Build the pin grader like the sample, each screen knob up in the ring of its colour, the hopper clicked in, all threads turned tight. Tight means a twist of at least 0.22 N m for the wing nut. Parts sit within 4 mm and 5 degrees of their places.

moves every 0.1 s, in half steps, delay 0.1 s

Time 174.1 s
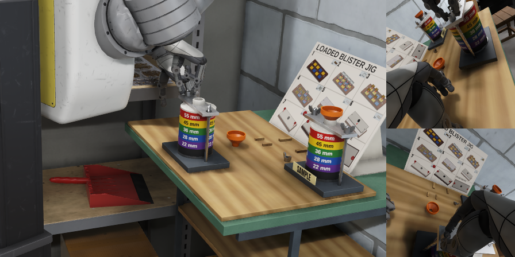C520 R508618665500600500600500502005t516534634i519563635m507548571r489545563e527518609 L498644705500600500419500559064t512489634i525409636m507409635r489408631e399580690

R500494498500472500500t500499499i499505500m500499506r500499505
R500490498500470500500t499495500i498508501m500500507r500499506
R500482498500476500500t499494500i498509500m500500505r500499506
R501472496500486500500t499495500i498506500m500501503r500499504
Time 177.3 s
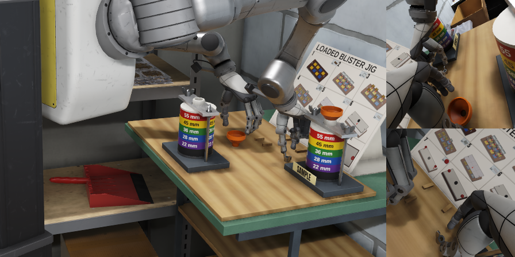C520 R578652653499600500572501570014t515529634i516572636m507547580r489543571e571534580 L544648676500600500419500559064t512489634i525409636m507409635r489408631e438588683

R498528498 L498526498
R497522495 L498518498
R498510498 L498508498
R498502498
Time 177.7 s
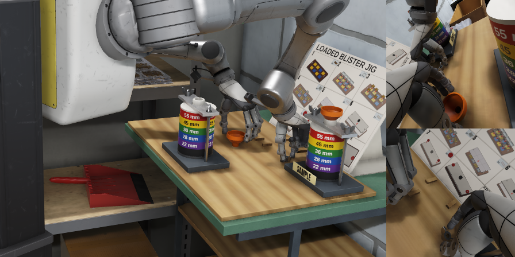C520 R578658653499600500572501570014t515529634i516572636m507547580r489543571e570539581 L544653676500600500419500559064t512489634i525409636m507409635r489408631e439590681

L498498498
hold
hold
Le510512488
Le510530477
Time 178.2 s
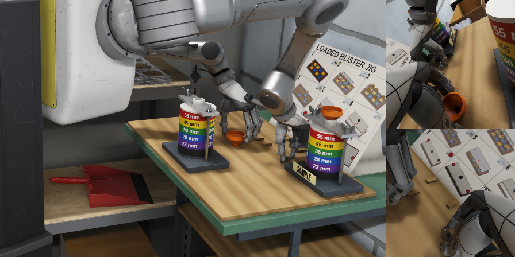C520 R578658653500600500572500570014t515529634i516572636m507547580r489543571e570540581 L544653676500600500419500559064t512489634i525409636m507409635r489408631e439592680

Le512542470
hold
Le510512488
hold
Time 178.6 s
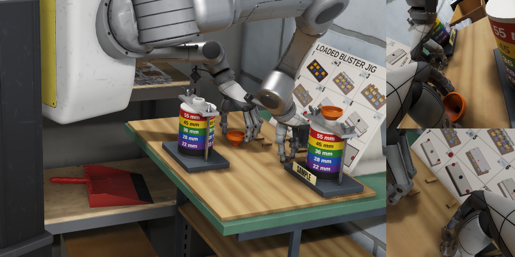C520 R578658653500600500572500570014t515529634i516572636m507547580r489543571e570540581 L544653676500600500419500559064t512489634i525409636m507409635r489408631e439597677

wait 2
Rt500502500i500496500 Lt501496500i500502500m500503500r500503500
Rt501504500i500494500 Lt501494500i500504500m500505500r500505500
Lm500505500r500505500
Rt501504500i501493499 Lt501496500i500504500m500505500r500505500
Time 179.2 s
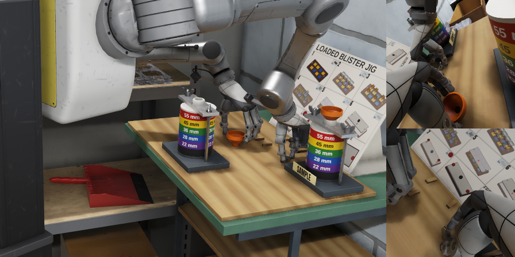C520 R578658653500600500572500570010t515532634i516569636m507547581r489543571e570540581 L544653676500600500419500559057t513485634i525412636m507412636r489412631e439598676

Rt501503500i501494500 Lt501496500i500505500m500505500r500505500
Rt501503500i501495500 Lt501496500i500505500m500505500r500505500
Rt500504500i500495500 Lt500501500i500506500m500501500r500505500
Rt501512496i502487495m500500498r500500499 Li500502500r500505500
